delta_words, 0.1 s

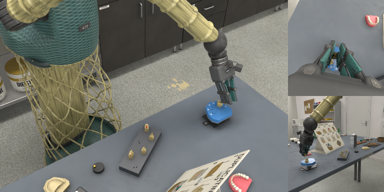R 332 879 901, 30 87 -39, -80 0 -60, 15. Base. Camera 1951, 0 69 72, 100 0 0

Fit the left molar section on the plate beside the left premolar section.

R right 3 down 10 away 2 tipaway 0 close 5 B500500500
